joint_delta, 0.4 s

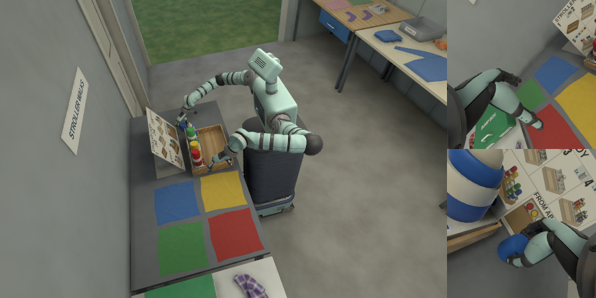R joints 44 58 -43 89 74 -58 30, 568 -288 72, 0 0 -100, 94 35 0, 41, tips 13 11 105, 18 65 105, 3 64 105. L joints 30 125 -10 117 127 -66 48, 414 378 397, 0 0 -100, -100 0 0, 81, tips 13 10 103, 18 -89 104, 3 -90 105. Torso joints 274. Base. Camera 499 1064 1356, -10 -63 -77, -97 23 -7

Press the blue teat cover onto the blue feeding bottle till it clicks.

R533546514549560441536485t502525495i499484496m500490497
